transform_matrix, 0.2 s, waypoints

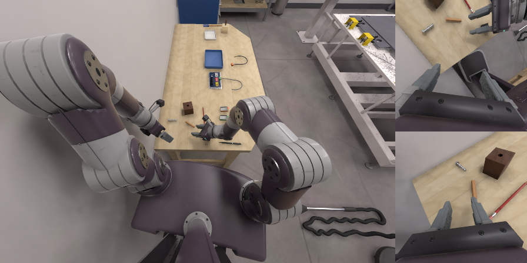R 383 100 58, 24 73 -64, 95 -31 1, 46. L 264 229 207, 16 -22 -96, -56 -82 10, 94. Camera 3 14 792, 45 9 -89, 20 -98 0
right matrix: 0.190 0.952 0.239 0.383 0.609 -0.305 0.732 0.100 0.770 0.006 -0.638 0.058; gripper: 0.046
left matrix: 0.814 -0.560 0.156 0.264 -0.523 -0.822 -0.224 0.229 0.254 0.100 -0.962 0.207; gripper: 0.094

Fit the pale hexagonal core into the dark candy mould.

right matrix: 0.250 0.914 0.318 0.430 0.583 -0.405 0.705 0.118 0.773 0.009 -0.635 0.056
left matrix: 0.814 -0.560 0.157 0.263 -0.523 -0.822 -0.223 0.229 0.254 0.100 -0.962 0.207
